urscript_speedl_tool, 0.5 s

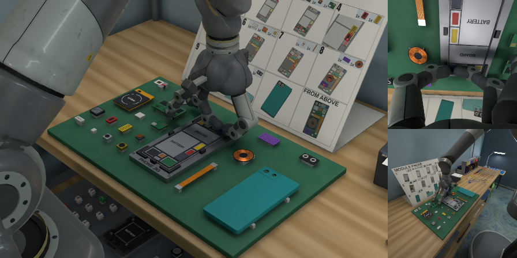R 42 659 986, 1 100 0, -70 1 71, 5, tips 0 -15 158, 30 118 162, 0 13 160, -30 118 162. Base. Camera 692, -1 55 83, 100 2 0

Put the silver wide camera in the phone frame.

speedl(in_tool([0.001, 0.001, -0.012, 0.00, 0.00, 0.00]), a=5)
rq_move(239)
set_thumb([0.000, -0.006, 0.001])
set_index([0.000, 0.011, -0.009])
set_middle([0.000, 0.007, 0.001])
set_ring([0.000, 0.011, -0.009])
set_base([0.000, 0.000, 0.000])
